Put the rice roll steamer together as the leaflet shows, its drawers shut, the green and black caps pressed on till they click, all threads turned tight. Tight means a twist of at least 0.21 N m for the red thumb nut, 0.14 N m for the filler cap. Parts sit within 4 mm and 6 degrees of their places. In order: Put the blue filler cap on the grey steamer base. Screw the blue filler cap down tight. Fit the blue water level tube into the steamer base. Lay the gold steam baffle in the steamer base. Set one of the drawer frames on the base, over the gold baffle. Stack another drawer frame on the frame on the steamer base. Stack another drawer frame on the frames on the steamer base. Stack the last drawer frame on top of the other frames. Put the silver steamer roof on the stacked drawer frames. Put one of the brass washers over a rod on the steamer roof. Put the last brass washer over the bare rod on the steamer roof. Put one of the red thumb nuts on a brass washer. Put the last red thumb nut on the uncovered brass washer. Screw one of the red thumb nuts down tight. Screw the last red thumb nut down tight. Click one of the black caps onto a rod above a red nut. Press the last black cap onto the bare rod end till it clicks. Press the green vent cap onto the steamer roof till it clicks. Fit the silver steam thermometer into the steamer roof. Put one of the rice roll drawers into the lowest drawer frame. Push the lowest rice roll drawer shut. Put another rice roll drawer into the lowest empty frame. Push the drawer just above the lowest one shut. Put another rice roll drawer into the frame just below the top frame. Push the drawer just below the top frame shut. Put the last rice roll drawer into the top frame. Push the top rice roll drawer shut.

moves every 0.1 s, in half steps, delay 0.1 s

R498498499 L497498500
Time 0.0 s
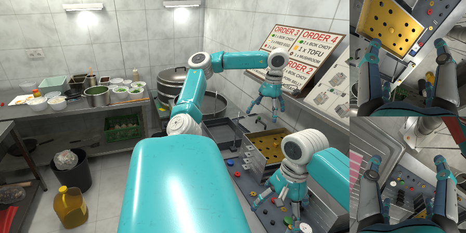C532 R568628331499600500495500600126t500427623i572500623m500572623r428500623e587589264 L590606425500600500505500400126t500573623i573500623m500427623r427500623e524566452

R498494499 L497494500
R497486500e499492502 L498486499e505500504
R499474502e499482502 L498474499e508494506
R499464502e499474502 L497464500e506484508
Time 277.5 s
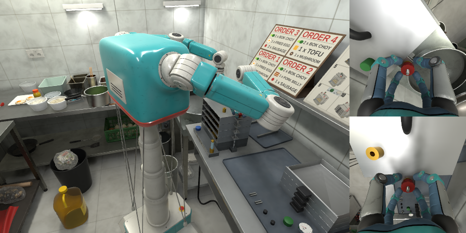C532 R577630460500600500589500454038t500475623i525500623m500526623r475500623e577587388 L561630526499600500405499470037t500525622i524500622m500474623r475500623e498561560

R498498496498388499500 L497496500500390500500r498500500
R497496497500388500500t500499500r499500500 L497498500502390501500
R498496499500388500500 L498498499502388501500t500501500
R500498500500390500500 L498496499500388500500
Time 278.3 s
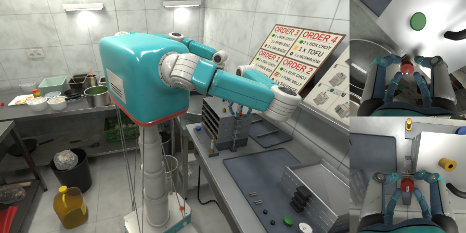C532 R577630459500600500537500593041t500473623i527500623m500527623r473500623e580578388 L561630526500600500539500408041t500527623i526500623m500473623r473500623e498560560

R498498499500388500500 L498496499500388500500
R498498499500388500500 L498498499500388500500
R498496499501390498500 L497498500502390501500
R498496499500390497500 L498498499502390501500
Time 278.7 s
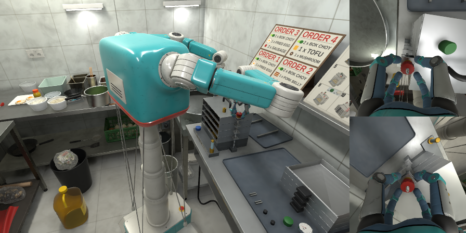C532 R577630460500600500456500590041t500473623i527500623m500527623r473500623e581575388 L561630526500600500595500468041t500527623i526500623m500473623r473500623e498560560

R498498499498390499500 L498496499500388500500
R497498500500390500500 L498496499500390500500
R498496499500390500500 L498496499502390501500
R497496497500390500500 L497498497502390501500
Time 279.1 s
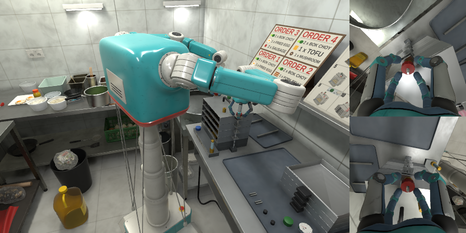C532 R577630460500600500404500528041t500473623i527500623m500527623r473500623e582572388 L561630526500600500588500548041t500527623i526500623m500473623r473500623e498560560

R498496499500388500500 L498498499502390501500
R498498499498390499500 L497498500500390500500e497506503
R498498499501390498500 L498496499500390500500
R498498499501388498500 L498496499502388501500
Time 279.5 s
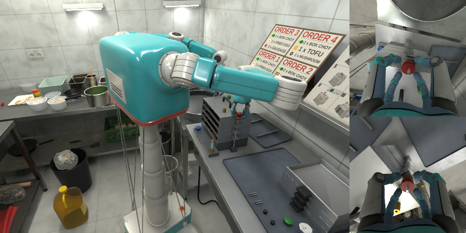C532 R577630459500600500415500447041t500473623i527500623m500527623r473500623e583569389 L561630526500600500523500597041t500527623i526500623m500473623r473500623e498560560

R498498499500390500500 L498496499502388501500
R498496499500402500500 L498498499500390500500
R498496499500420500500 L498498499500400500500
R498496499500452500500 L497498500500438500500
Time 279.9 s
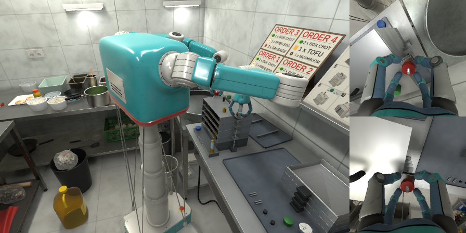C532 R577630459500600500476500403041t500473623i527500623m500527623r473500623e583566389 L561630526500600500444500583041t500527623i526500623m500473623r473500623e498560560

R498498499 L498496499500478500500
hold
hold
R498498499500506500500t500503500i496500500m500496500r504500500 L498498499500506500500t500497500i497500500m500504500r504500500
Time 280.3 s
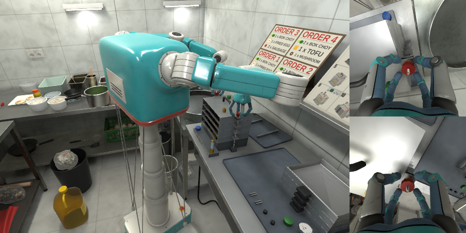C532 R577630459500600500489500401041t500473623i527500623m500527623r473500623e583566389 L561630526500600500430500571041t500527623i526500623m500473623r473500623e498560560

R498498499500512500500t500511500i489500500m500489500r511500500 L498498499500512500500t500489500i490500500m500511500r511500500
R498498499500518500500t500507498i489500496m500489496r512500496 L498498499500518500500t500492497i489500496m500513495r512500496
R498498499500528500500t500501500i498500500m500498500r502500500 L498498499500528500500t500499500i499500500m500503500r502500500
R498496499500558500500t500503500i497500500m500498500r503500500 L498498499500560500500t500501501i497500501m500503501r499500501
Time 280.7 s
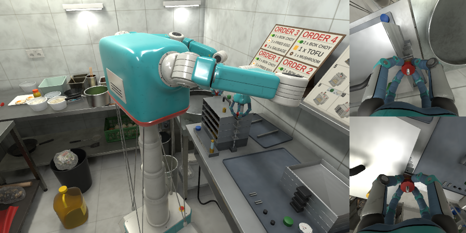C532 R577630459499600500479500402024t500480622i519500622m500518622r481500622e583566389 L561630526500600500438500578025t500520622i518500621m500482622r480500622e498560559

R498496499500592500500t500513495i482500492m500482492r518500492 L497496497500592500500t500491497i489500496m500512495r513500495
R497496500500606500500t500525485i466500477m500467477r534500476 L497496497498606499500t500478488i471500482m500529481r530500481
R497498500500610500500i468500476m500468476r533500475 L497496500498610499500t500470478i462500466m500539464r541500465
R497496500500612500500t500520487i472500480m500472480r530500479e500506500 L498494499500610497500t500471479m500538466
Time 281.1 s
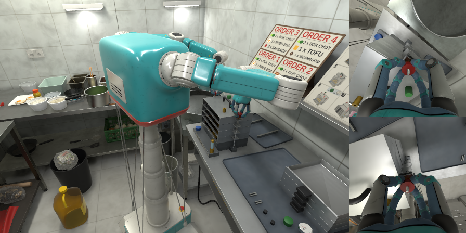C532 R577630459499600500422500437020t500483622i516500622m500516621r483500622e583568388 L561630526500600500501500600020t500518621i516500621m500484622r483500622e498560559

R498494499500610500500t500521487i470500479m500470479r531500478 L498494499500610497500t500472480i464500469m500537467r538500467
R498494499500610500500 L498494499500610500500t500475483i466500473m500535471r536500471
R498496499500612500500 L498494499500612500500t500477486i469500477m500532476r533500476
R498496499500610500500 L497494497500610497500t500481489i473500482m500528481r529500481
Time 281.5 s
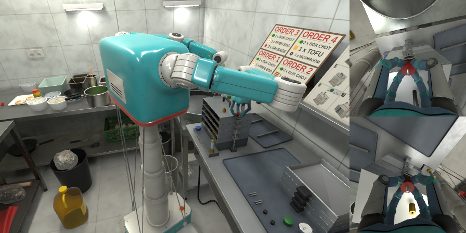C532 R577630459500600500401500516020t500483621i516500622m500516621r483500622e582570388 L561630526499600500575500567019t500517621i516500621m500485621r483500621e498561559

R498494499500610500500 L498494496498610499500t500478486i469500477m500531476r532500476
R498494499500612500500 L498494496500612500500t500475483i466500473m500534472r536500472
R498494499500610500500t500522486i468500477m500468477r532500476 L498494496498610499500t500472480i464500469m500537468r538500467
R498494499500610500500t500524484i467500474m500467474r534500473 L498494496498610499500
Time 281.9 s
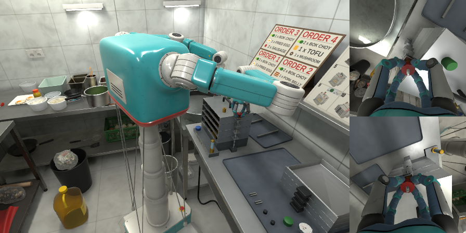C532 R577630460500600500454500589020t500483621i516500622m500516621r483500622e581574388 L561630526500600500598500480019t500517621i516500621m500485621r483500622e498561560

R498494499500612500500t500525483i465500472m500465473r535500472 L498494496498612499500
R498494499501610498500t500520487i471500479m500471480r530500479e497510497 L498494496498612499500
R498494499501610498500t500519488i472500480m500472481r529500480 L497494495498610499500
R498494499502612501500t500521487i470500478m500470479r531500478 L497492495500612497500
